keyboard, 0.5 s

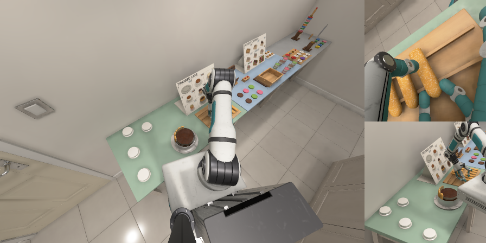R 302 847 582, 41 77 -49, -50 64 58, 43, tips 0 -28 145, 101 -33 138, 19 23 145, -19 24 145, -101 -33 139. Base. Camera 888, 0 84 54, 100 0 0

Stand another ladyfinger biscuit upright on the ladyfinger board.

> a27 r30 s4 i18 e7 j7 x7 thumb 0 2 0 index -6 2 3 middle -1 -2 1 ring 1 -1 0 little 4 1 2
